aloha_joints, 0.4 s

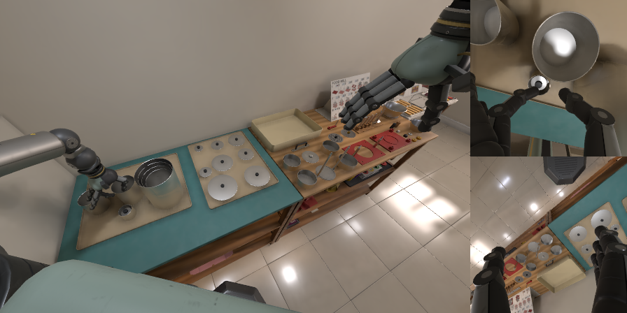R joints 158 29 -134 101 -82 54 52, 470 -237 598, 0 0 -100, 0 100 0, 126, tips 0 -75 145, 23 74 147, 0 74 147, -23 74 147. L joints 90 83 -113 89 -64 -2 -126, 411 595 156, 4 4 -100, 75 -66 0, 29, tips 0 24 145, 23 -100 131, 0 -22 146, -23 -98 134. Torso joints 937. Base. Camera 130 16 803, 66 12 -74, 18 -98 0
[1.569, 1.455, -1.980, 1.555, -1.123, -0.042, -2.195, 0.23, 0.000, 0.024, 0.145, 0.023, -0.100, 0.131, 0.000, -0.022, 0.146, -0.023, -0.098, 0.134, 2.763, 0.509, -2.345, 1.759, -1.423, 0.942, 0.905, 1.00, 0.000, -0.075, 0.145, 0.023, 0.074, 0.147, 0.000, 0.074, 0.147, -0.023, 0.074, 0.147, 0.937, 0.000, 0.000, 0.000]

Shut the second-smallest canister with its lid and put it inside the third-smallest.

[1.585, 1.270, -2.029, 1.396, -1.004, -0.085, -2.211, 0.23, 0.000, 0.025, 0.145, 0.023, -0.102, 0.129, 0.000, -0.023, 0.146, -0.023, -0.103, 0.130, 2.770, 0.511, -2.345, 1.762, -1.427, 0.945, 0.904, 1.00, 0.000, -0.075, 0.145, 0.023, 0.074, 0.147, 0.000, 0.074, 0.147, -0.023, 0.074, 0.147, 0.936, 0.000, 0.000, 0.000]
